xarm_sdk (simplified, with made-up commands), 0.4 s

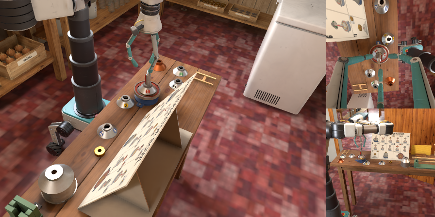R 454 -224 167, 0 0 -100, -78 62 0, 55, tips 0 -34 199, 29 17 200, -29 17 199. Base. Camera 751 -942 715, -20 69 -70, 92 38 11
arm.set_servo_cartesian([453.5, -223.7, 167.5, 179.9, 0.2, -128.5])
arm.set_gripper_position(267)
arm.move_thumb(0.0, -34.0, 199.4)
arm.move_index(29.2, 16.9, 199.6)
arm.move_middle(-29.4, 16.6, 199.3)
base.move(0.0, 0.0, 0.0)

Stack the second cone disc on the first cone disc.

arm.set_servo_cartesian([405.4, -278.6, 90.9, 179.9, 0.1, -105.1])
arm.set_gripper_position(271)
arm.move_thumb(0.0, -34.4, 199.4)
arm.move_index(30.0, 17.2, 199.5)
arm.move_middle(-30.1, 16.9, 199.2)
base.move(0.1, -0.2, 0.0)
